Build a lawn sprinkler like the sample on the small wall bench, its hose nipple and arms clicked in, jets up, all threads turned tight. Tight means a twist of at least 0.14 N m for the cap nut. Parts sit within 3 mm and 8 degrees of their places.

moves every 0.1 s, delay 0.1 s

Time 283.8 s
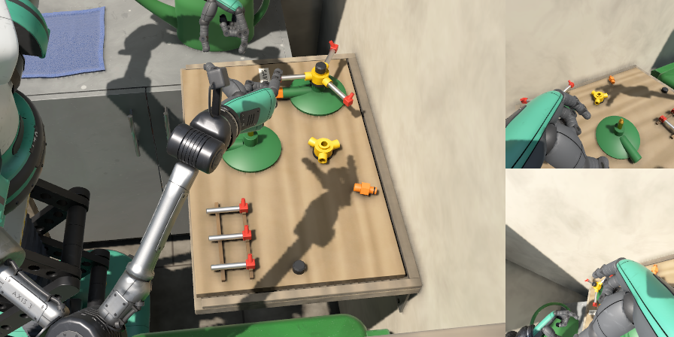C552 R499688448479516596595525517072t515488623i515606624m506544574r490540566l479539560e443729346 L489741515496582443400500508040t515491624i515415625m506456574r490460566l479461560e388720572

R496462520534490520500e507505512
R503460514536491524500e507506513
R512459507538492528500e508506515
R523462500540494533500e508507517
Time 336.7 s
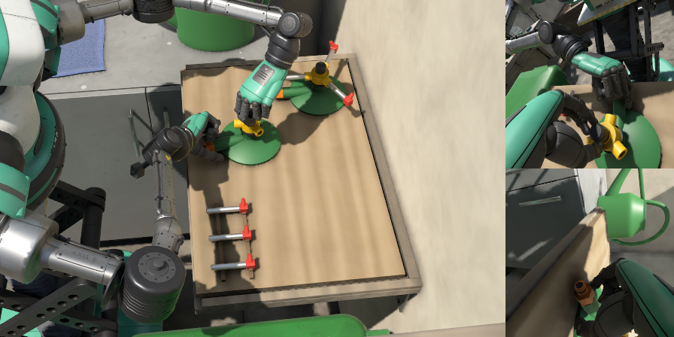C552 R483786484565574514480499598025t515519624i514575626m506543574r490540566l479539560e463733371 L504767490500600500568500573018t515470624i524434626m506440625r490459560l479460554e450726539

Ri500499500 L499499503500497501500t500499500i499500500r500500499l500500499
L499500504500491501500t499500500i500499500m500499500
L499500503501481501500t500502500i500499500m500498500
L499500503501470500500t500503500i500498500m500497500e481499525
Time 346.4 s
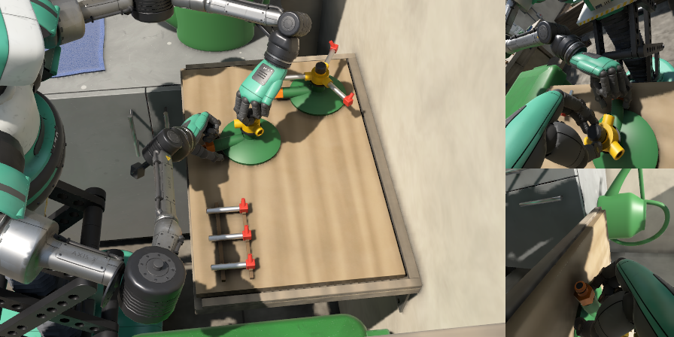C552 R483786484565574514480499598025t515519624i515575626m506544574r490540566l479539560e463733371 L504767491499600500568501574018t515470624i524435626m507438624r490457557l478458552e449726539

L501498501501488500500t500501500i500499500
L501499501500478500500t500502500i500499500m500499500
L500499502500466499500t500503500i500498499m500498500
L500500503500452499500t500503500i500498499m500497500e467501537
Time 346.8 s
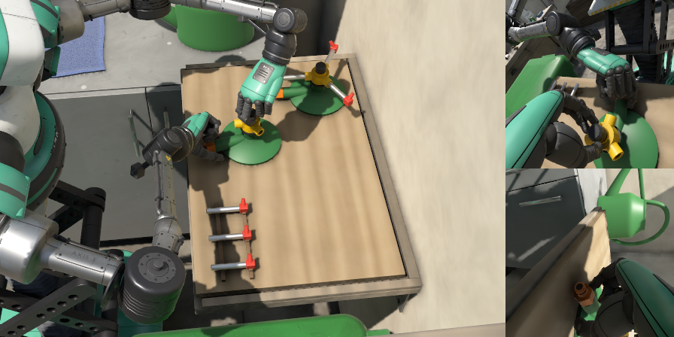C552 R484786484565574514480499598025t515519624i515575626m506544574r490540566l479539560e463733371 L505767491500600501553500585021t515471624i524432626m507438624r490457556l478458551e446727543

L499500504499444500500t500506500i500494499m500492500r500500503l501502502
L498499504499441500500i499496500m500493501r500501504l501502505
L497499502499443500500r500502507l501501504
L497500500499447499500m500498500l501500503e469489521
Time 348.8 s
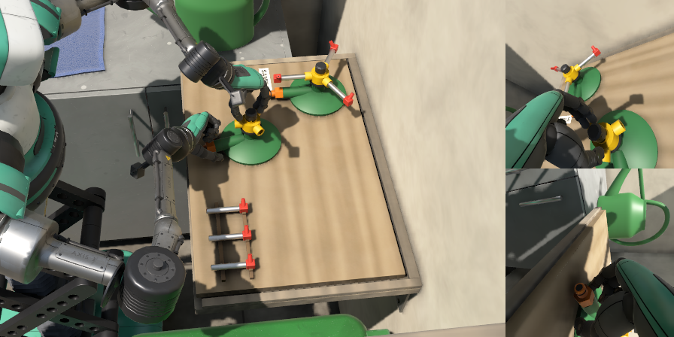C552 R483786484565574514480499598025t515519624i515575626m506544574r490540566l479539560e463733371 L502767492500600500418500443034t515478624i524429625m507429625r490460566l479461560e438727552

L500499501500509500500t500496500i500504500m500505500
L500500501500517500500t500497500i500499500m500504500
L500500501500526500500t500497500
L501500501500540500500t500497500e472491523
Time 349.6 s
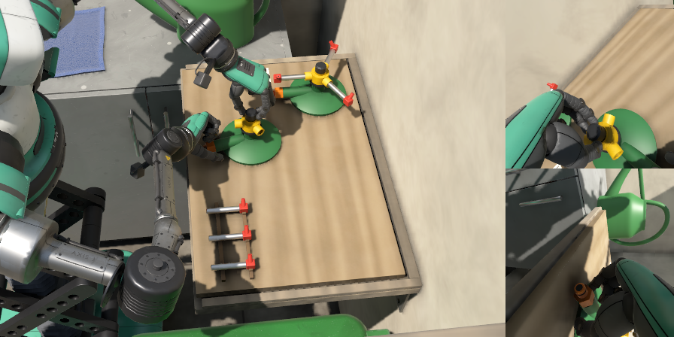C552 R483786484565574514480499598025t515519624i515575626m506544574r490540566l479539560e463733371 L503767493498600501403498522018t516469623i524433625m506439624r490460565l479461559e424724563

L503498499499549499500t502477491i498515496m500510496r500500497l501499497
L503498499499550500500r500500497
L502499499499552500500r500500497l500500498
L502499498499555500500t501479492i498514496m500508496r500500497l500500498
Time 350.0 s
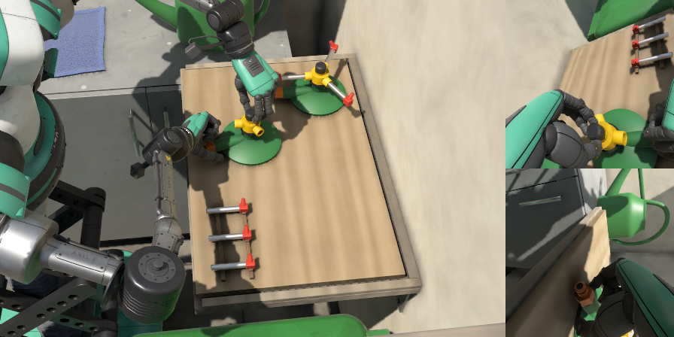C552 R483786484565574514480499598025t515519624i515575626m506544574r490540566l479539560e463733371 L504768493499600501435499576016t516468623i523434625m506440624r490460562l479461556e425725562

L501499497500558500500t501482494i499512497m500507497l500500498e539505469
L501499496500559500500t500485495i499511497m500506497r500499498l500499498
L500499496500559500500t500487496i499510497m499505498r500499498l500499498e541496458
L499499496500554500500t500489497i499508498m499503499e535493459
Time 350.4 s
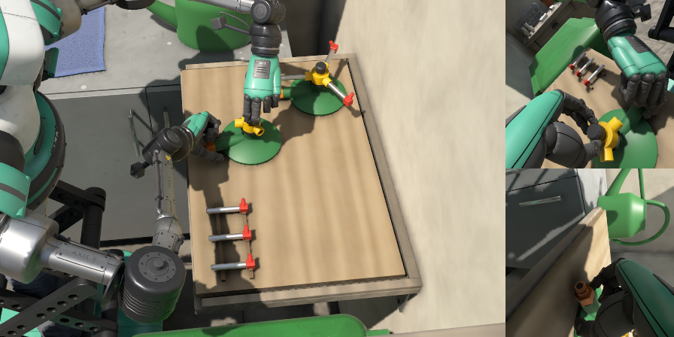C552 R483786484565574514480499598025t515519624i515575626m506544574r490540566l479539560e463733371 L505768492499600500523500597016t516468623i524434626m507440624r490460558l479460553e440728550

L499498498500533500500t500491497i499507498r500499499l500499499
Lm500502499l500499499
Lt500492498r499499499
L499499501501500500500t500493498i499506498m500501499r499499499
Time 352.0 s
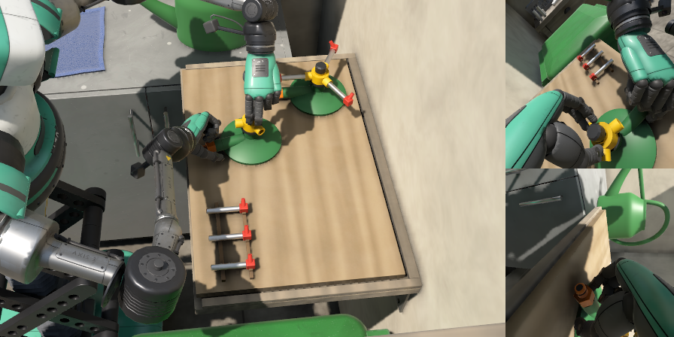C552 R483786484565574514480499598025t515519624i515575626m506544574r490540566l479539560e463733371 L504767493500600502487498599032t515476624i524428626m506430625r490459558l478459552e433727557

L497500500499449499500
L498500500499451499500r500500504l500499503
L498500500499451500500l500500502
L497500500499449500500r500500502
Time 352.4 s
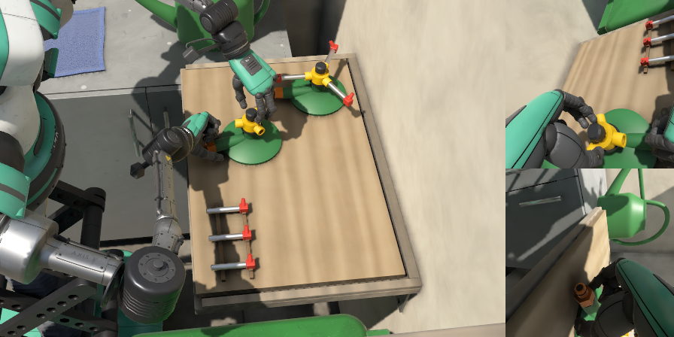C552 R483786484565574514480499598025t515519624i515575626m506544574r490540566l479539560e463733371 L503767493500600501421499561035t515478624i524428626m506428625r490460564l478460557e422724564

L497500499500446500500
L498500499500444500500l501500501
L499500498500442500500
L498500498501448500500l501501501e538506469
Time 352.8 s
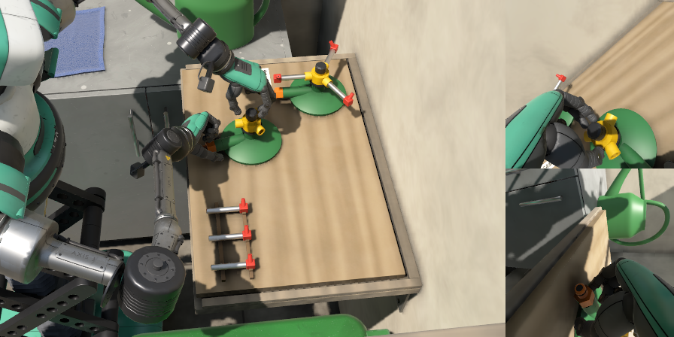C552 R483786484565574514480499598025t515519624i515575626m506544574r490540566l479539560e463733371 L502767493500600500400500498035t515478624i524428626m506428625r490460566l478460559e428726560

L498500499501470500500
L499499500501490500500
hold
hold
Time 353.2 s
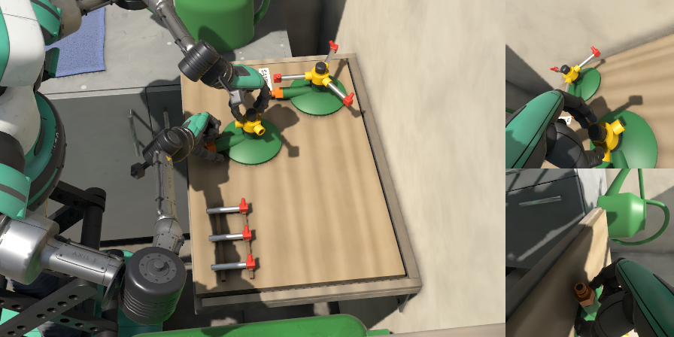C552 R484786484565574514480499598025t515519624i515575626m506544574r490540566l479539560e463733371 L502767492501600500418501443035t515478624i524428626m506428625r490460566l479461560e438728552

L501501499500501501500t500497500i500505499m500504500
L501501499500502502500t500496500i500506499m500505500
L500501500500505501500i500505500
L500500501500509500500t500497500i500499500m500505500
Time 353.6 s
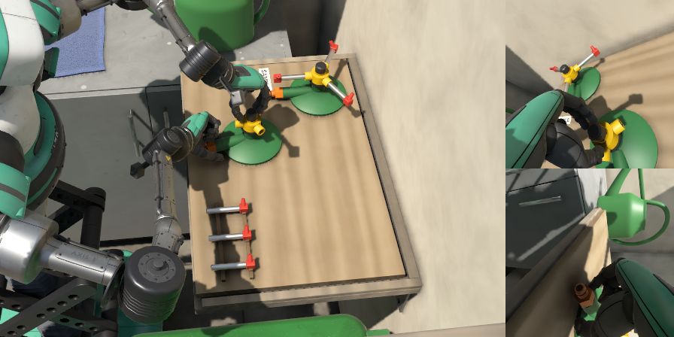C552 R483786484565574514480499598025t515519624i515575626m506544574r490540566l479539560e463733371 L502767492500600500417500444029t515476624i524431625m506431625r490460566l479461560e438728552

L500500501500517500500t500497500m500505500
L501500501500527500500
L502499501499540500500t500497500
L502499501499551501500t500499500i499501500
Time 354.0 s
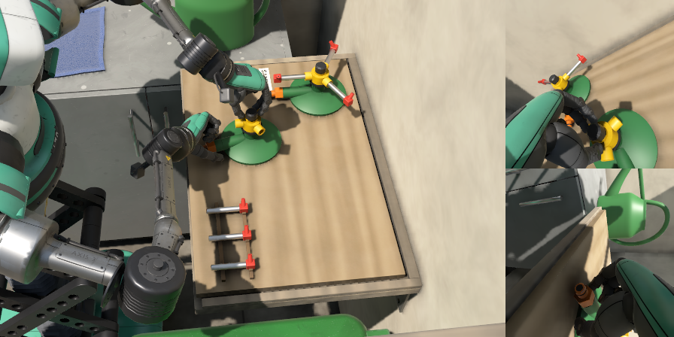C552 R483786484565574514480499598025t515519624i515575626m506544574r490540566l479539560e463733371 L502767493499600501406500466024t515472624i524430625m506437625r490460566l479461560e433727557

L502499501499554500500t501490498i499505499m500505498r500499498l500499498e473491518
L502499501499551499500t502481494i499511498m500510496r500500497l500500497
L503499500499549499500t503475490i499514496m500512494r500500497
L503499499499549500500t502479491i498515496m500508496r500500497l501500497
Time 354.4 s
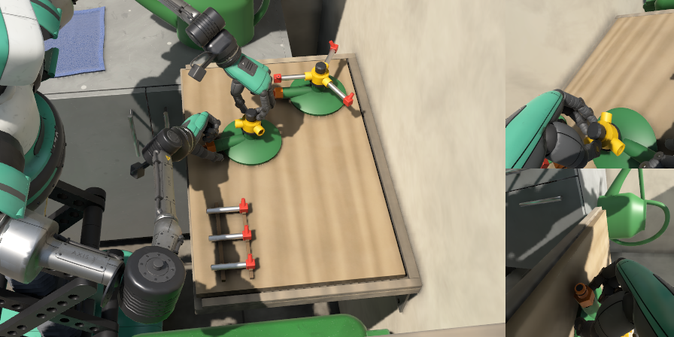C552 R483786484565574514480499598025t515519624i515575626m506544574r490540566l479539560e463733371 L503768493499600501408498540015t515466623i524431625m506441623r490460564l479461558e423724564

L503498498499550500500t502479492i498517495m500507498r500500497
L502498498499553500500m500505499r500500497l501499498
L501498498499555500500i498518495m500505498r500500497l500500498
L501499497499557500500t501483494i498514497m500504499l500500498e537504470
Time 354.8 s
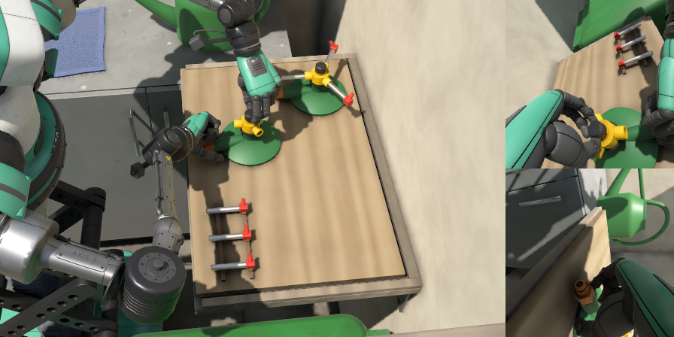C552 R483786484565574514480499598025t515519624i515575626m506544574r490540566l479539560e463733371 L504768493499600501460499592011t516464623i525432625m506445623r490460561l479460555e428727560

L500499496499559499500t501489497i498511498m500500501r500499497l500500498
L499499496500559499500t501494498i498509498m500498502l500499498
L499499497500554500500t500496499i498508498m500497501
Ri500499499 L499499498501533500500t500498499i498507498m500496501r500499499l500499499
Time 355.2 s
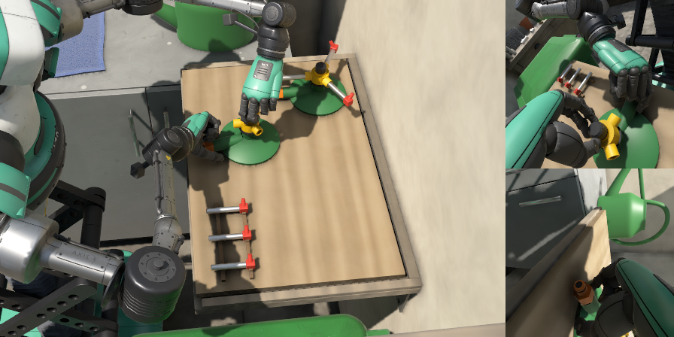C552 R483786484565574514480499598025t515519624i515575626m506544574r490540566l479539560e463733371 L505768491500600500544501590012t515465623i525432626m506445624r490460558l479460552e444728545

L499499500501511500500t500499500i498506499m500496502r500498500l500499500
Lt500499500i499505499r500499501l500500501
Lt500501500i500504499m500499500r500500503l501500502
Lm500500499l501501503
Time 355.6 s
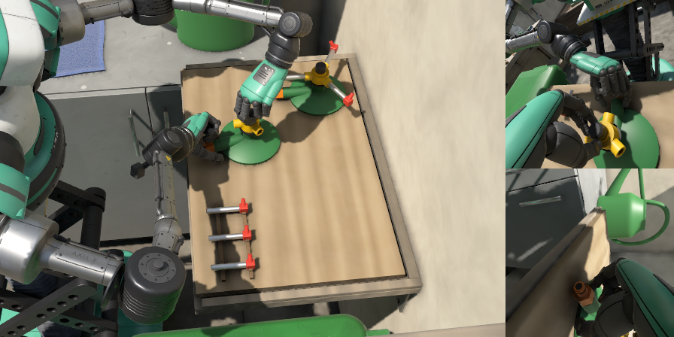C552 R483786484565574514480499598025t515519624i515574625m506544574r490540566l479539560e463733371 L504767491499600500568501573016t515468624i523432626m506441625r490458557l478459552e449727539

Li500503499r500501503l500501503
Ri500500501 Lt500498500r500501503
Lt501494499i499505499m500502500r500500501l500500501
L500499500500498500500t500497500i500502500m500501500
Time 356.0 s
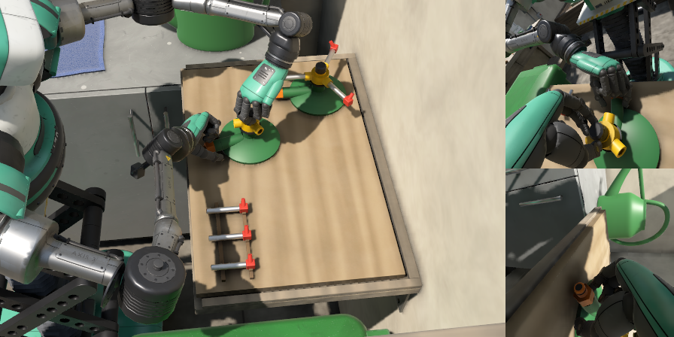C552 R484786484565574514480499598025t515519624i515575625m506544574r490540566l479539560e463733371 L505767491499600500568500574017t515469624i524433625m506441624r491459561l479460555e449727539

L500499500500495499500t500501500i500499500m500499500r500499498l500500499
L500499501500488499500t500502500i500499500m500498500r500500499e493498512
L500499501500478500500t500503500i500498500m500497500
L500499502500464500500t500503500i500498500m500497500
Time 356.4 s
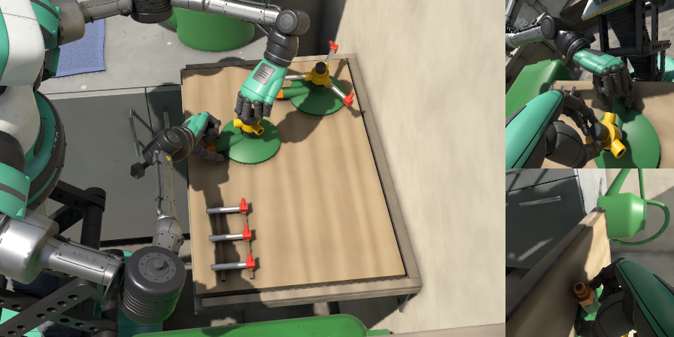C552 R484786484565574514480499598025t515519624i515575626m506544574r490540566l479539560e463733371 L505767491500600500563500577017t515469624i524432626m506442624r491459560l478460555e448727541

L500500503500451500500t500505500i500495500m500494500l501500501
L499499504500443499500t500507500i500495500m500489501r500500502l501500502e460498539
L498499503500441499500i500498500l501501504e458493536
L498499502499443499500i500501500
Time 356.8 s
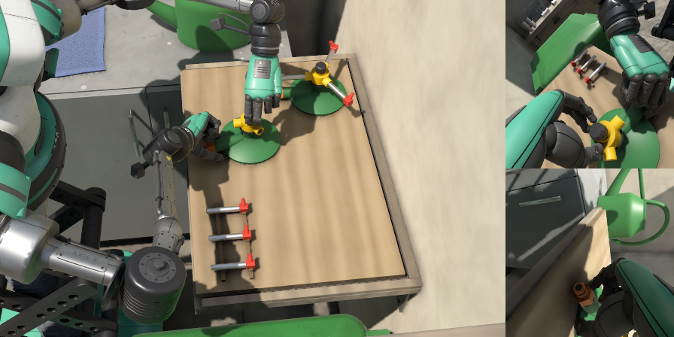C552 R484786484565574514480499598025t515519624i515575626m506544574r490540566l479539560e463733371 L505767492500600502498498600029t515474624i524427626m506434625r491459561l479460555e435728555

L498500501498447499500r499500502l500500502
L498500501499450499500l500500501
L497500500499451500500r500500502l500500501
L497499500499451500500r500500502
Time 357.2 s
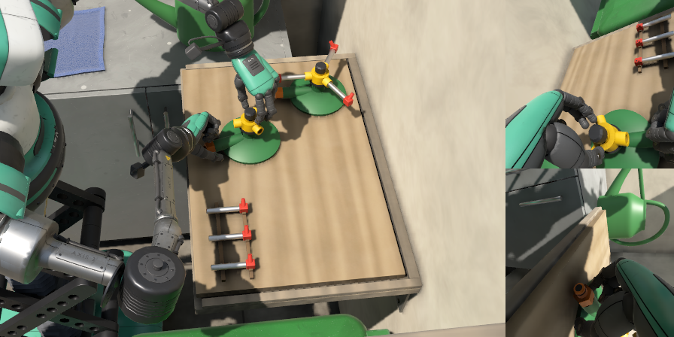C552 R483786484565574514480499598025t515519624i515575626m506543574r490540566l479539560e463733371 L504767493500600501427499568035t515478624i524428626m506428625r490459564l479461559e423725564

L497500499500448500500
L498500499500445500500r500501501
L499499499500443500500
L498500498501442500500
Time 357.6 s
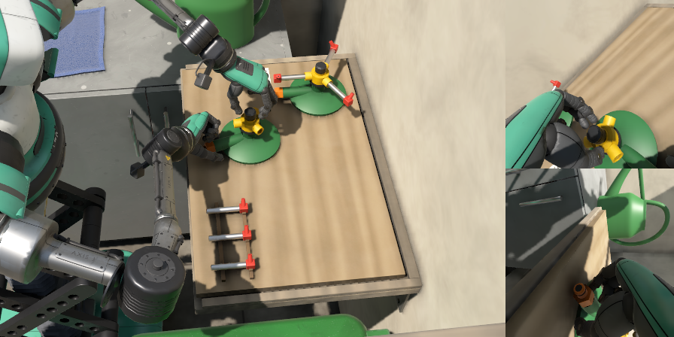C552 R483786484565574514480499598025t515519624i515575626m506544574r490540566l479539560e463733371 L503767493500600500400500498035t515478624i524428626m506428625r490459565l479461559e426726561

L498500498501458500500
L499500499501481500500
L499500501501495501500
hold
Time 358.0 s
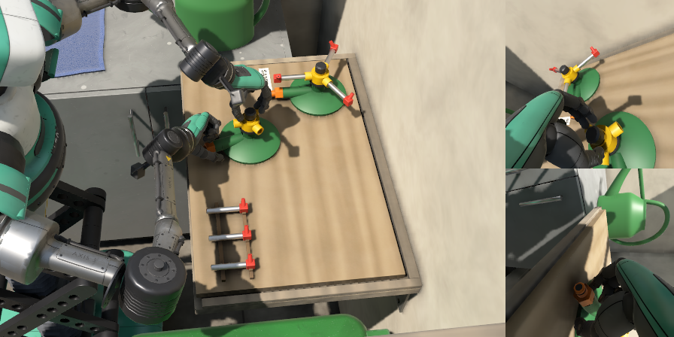C552 R484786484565574514480499598025t515519624i515575626m506543574r490540566l479539560e464733371 L502767492501600500418501442035t515478624i524428626m506428625r490460566l479461559e438729552

Lt500499500i500502500m500502500
L499500500500501501500t500495500i500506500m500505500
L497500501500502501500m500505500e498495503
L497500502500504501500t500496500i500506500m500505500
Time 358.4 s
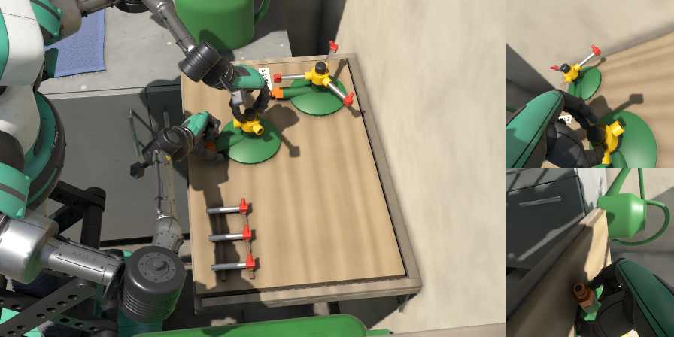C552 R483786484565574514480499598025t515519624i515575626m506544574r490540566l479539560e463733371 L502767493500600500418500442031t515476624i524430626m506430626r490460566l479461559e438729552

L498499501500507501500t500496500i500504500m500505500
L500499501500515500500t500496500i500501500m500503500
L501500500500523500500t501497499i499504499m500502499
L501500501499536500500t501489496i499508497m500504497r500499498l500499498
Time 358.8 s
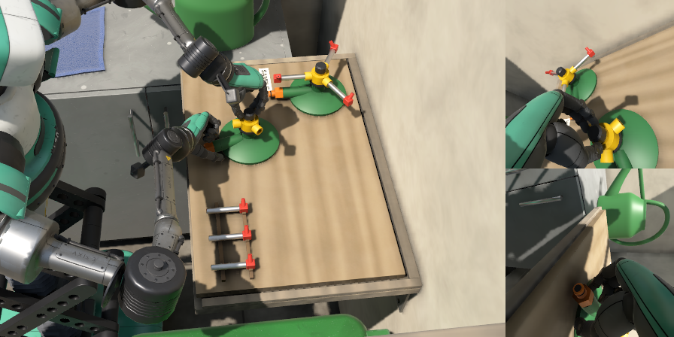C552 R484786484565574514480499598025t515519624i515575626m506544574r490540566l479539560e464733371 L501767493499600500412499453021t515472624i524434626m506437626r490460566l479461559e435728555

L502500501499549500500t502480493i498512496m500508496r500500497l501500497
L502499501499554500500t502475491i498514495m500509496r500500497l501500497
L502499501499552500500i498515495r500500497l501500498e479492513
L503499501499550499500t502476491i498517495m499509497r500500497l500500498
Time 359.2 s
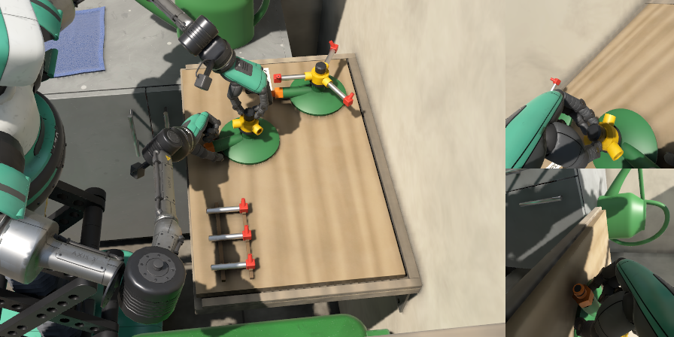C552 R483786484565574514480499598025t515519624i515575626m506544574r490540566l479539560e463733371 L502767493498600501401498517016t515469623i524435625m506440623r490460563l479461557e424726563

L503499500499549499500i497516495r500500497l500500498
L503499499499549500500t502479492i497515495m499507497r500500497l500500498
L503499499499552500500t502482494i498512496m500505498r500499497l500499498
Ri500499499 L503499498499555500500t502487496i498510497m500503499l500499498
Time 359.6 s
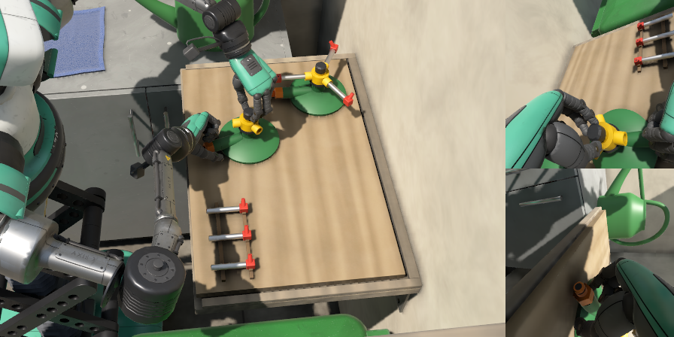C552 R483786484565574514480499598025t515519624i515575626m506544574r490540566l479539560e463733371 L503768493499600501438498578015t515469623i524435626m505441623r490460560l479461554e423725563

L502499497499557501500t501490497i498509498m500501499r500499498l500499498
L500499496499559501500t501491498i498508498e541502465
Ri500499500 L500499496499560501500t500492498i499509498m500501500r499499499l500499499e542497459
L499499496500558500500t500490497i499510497e540495456
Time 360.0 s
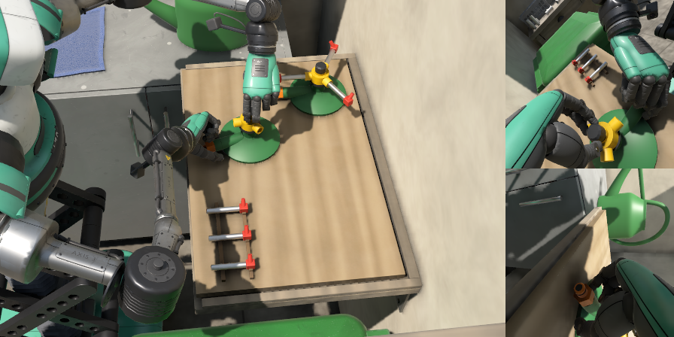C552 R483786484565574514480499598025t515519624i515575625m506544574r490540566l479539560e463733371 L504768493500600500517500599017t515469624i524435626m506441623r490459557l478459552e438728552

L499499496500540501500m500502499r499499499
L499499498500517501500r500498499
Lt501491498i499508498
Lt501489497i498509497
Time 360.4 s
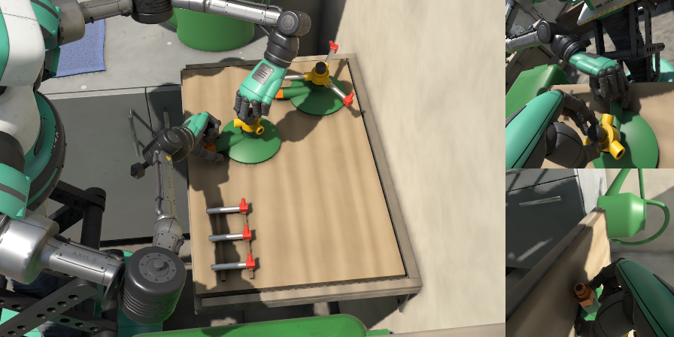C552 R484786484565574514480499598025t515519624i515575625m506544574r490540566l479539560e463733371 L504768491499600500568501574017t515470624i524435626m506441624r490458556l478459551e449727540

Lt502488497m500503499
hold
hold
L499498500t502487496i499510497
hold
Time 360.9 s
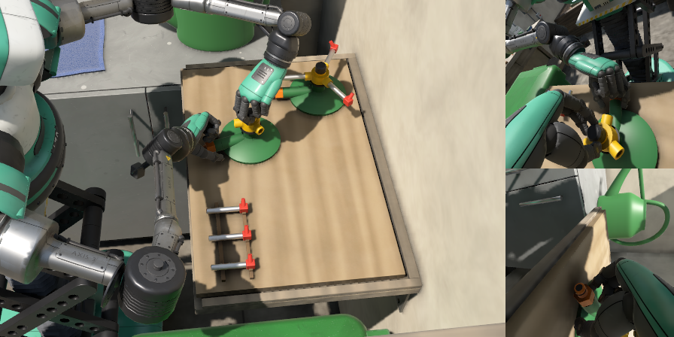C552 R483786484565574514480499598025t515519624i515575625m506544574r490540566l479539560e463733371 L504768491499600500568501573017t514470624i524435625m506441624r490457556l478459551e449727540

Lt502492498i499508498m501501499
Lt502493498
Li499507498
L499498500500499500500t501495499i499505499m500501500
L500498500500496499500t500499500i500501500
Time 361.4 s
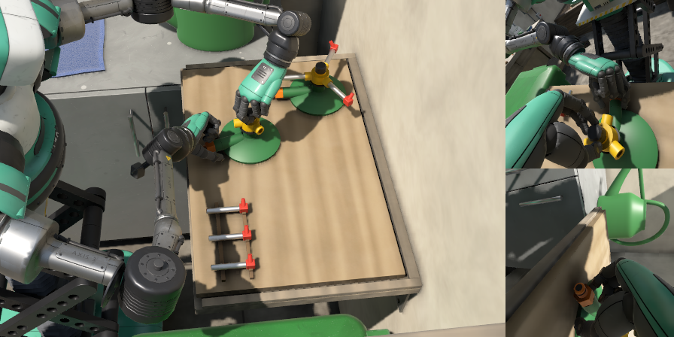C552 R483786484565574514480499598025t515519624i515575625m506544574r490540566l479539560e463733371 L504767491499600500568501573017t515470624i524435626m506440623r490457556l478459551e449727540

L500498500500490499500t499500500i500499500m499499500
L500498501500481499500t500501500i500498500m500498500
L500499502500469500500t500502500i500498500m500497500
L500500503500455500500t500502500i500497500m500497500e469501534
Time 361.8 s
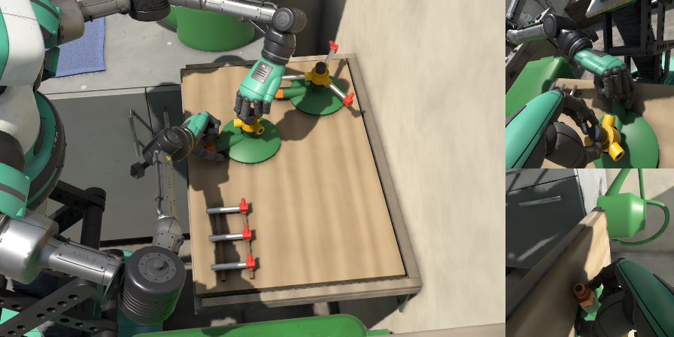C552 R484786484565574514480499598025t515519624i515574625m506544574r490540566l479539560e463733371 L504767492500600500555500583020t514471624i524434626m506439624r490457556l478459551e446728543

L499500503500445500500t501506500i500494500m500492501r500502502l500501501
L498499503499441500500i499496499m500492501r500501504l501503503
L498499503499442500500r500502507l501502505
L498500502499446499500m500497500l500501503
